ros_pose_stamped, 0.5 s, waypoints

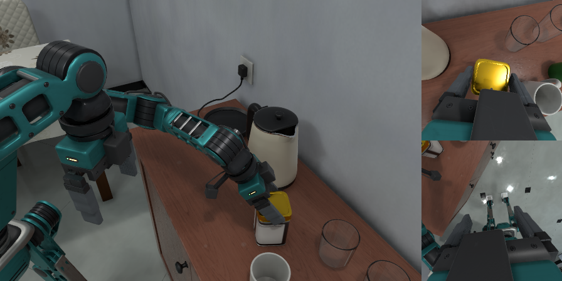R 406 38 329, 0 0 -100, 0 -100 0, 94. L 638 274 117, 52 18 -84, 34 -94 1, 81. Camera 684 -247 716, -27 73 -63, 94 33 -3
right_pose: {position: {x: 0.4056, y: 0.0383, z: 0.3286}, orientation: {x: -1.000, y: 0.000, z: -0.001, w: 0.001}}
right_gripper: {position: 0.0940}
left_pose: {position: {x: 0.6377, y: 0.2740, z: 0.1168}, orientation: {x: -0.943, y: -0.168, z: -0.283, w: 0.047}}
left_gripper: {position: 0.0810}

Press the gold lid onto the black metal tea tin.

right_pose: {position: {x: 0.4077, y: 0.0389, z: 0.3277}, orientation: {x: -1.000, y: 0.000, z: 0.000, w: 0.000}}
left_pose: {position: {x: 0.6371, y: 0.2744, z: 0.1180}, orientation: {x: -0.947, y: -0.169, z: -0.271, w: 0.046}}
left_gripper: {position: 0.0710}
